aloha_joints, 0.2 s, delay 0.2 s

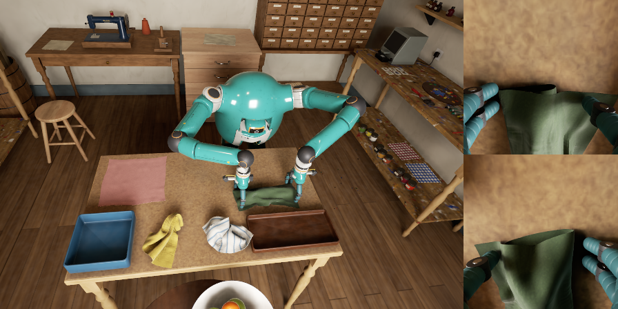R joints 99 56 -61 101 87 -95 -113, 514 -131 16, -1 1 -100, -100 0 1, 96, tips 0 -57 145, 12 56 147, -12 56 147. L joints 136 57 -113 103 -69 62 64, 505 122 16, -1 -2 -100, 100 0 -1, 96, tips 0 57 145, 12 -56 147, -12 -57 147. Torso joints 373. Base. Camera 1262 -337 1000, -71 14 -69, 13 99 7
[2.377, 0.993, -1.979, 1.796, -1.210, 1.087, 1.111, 0.76, 0.000, 0.057, 0.145, 0.012, -0.056, 0.147, -0.012, -0.057, 0.147, 1.730, 0.974, -1.070, 1.762, 1.510, -1.665, -1.981, 0.76, 0.000, -0.057, 0.145, 0.012, 0.056, 0.147, -0.012, 0.056, 0.147, 0.373, 0.000, 0.000, 0.000]

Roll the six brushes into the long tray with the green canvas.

[2.366, 0.988, -1.975, 1.768, -1.200, 1.095, 1.087, 0.87, 0.000, 0.066, 0.146, 0.012, -0.061, 0.147, -0.012, -0.061, 0.147, 1.735, 0.962, -1.073, 1.721, 1.510, -1.668, -2.009, 0.84, 0.000, -0.064, 0.145, 0.012, 0.061, 0.147, -0.012, 0.059, 0.147, 0.373, 0.000, 0.000, 0.000]
